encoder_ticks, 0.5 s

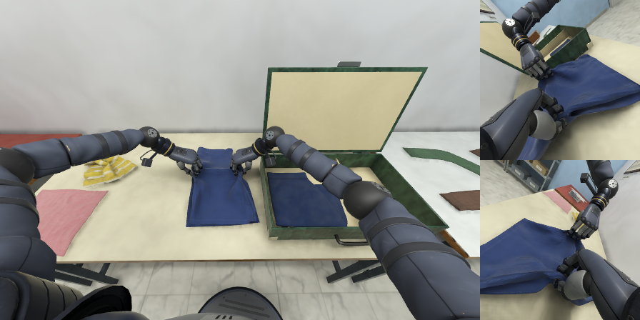R joints 67 7 -71 59 96 -66 -57, 566 88 89, -1 7 -100, -14 99 7, 0, tips 17 43 122, 21 58 126, 4 57 125, -12 52 122, -27 53 109. L joints 87 61 -108 85 133 -51 -76, 530 287 89, 2 -7 -100, -21 97 -7, 0, tips 17 -43 122, 22 -58 126, 4 -57 125, -13 -52 122, -28 -54 109. Torso joints 700. Base. Head 10 45. Camera 131 14 614, 70 12 -71, 17 -99 0
2813,2127,1239,2723,3138,1297,1400,0,17,43,122,21,58,126,4,57,125,-12,52,122,-27,53,109,3038,2744,820,3014,3564,1469,1182,0,17,-43,122,22,-58,126,4,-57,125,-13,-52,122,-28,-54,109,700,0,0,2048,2161,2560

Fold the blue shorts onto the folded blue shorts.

2847,2147,1230,2766,3151,1295,1433,1,18,61,114,21,44,120,4,51,122,-12,52,122,-27,53,109,3078,2767,825,3048,3545,1453,1215,0,18,-61,114,20,-44,120,5,-51,122,-13,-51,121,-28,-54,109,701,0,0,2048,2161,2561
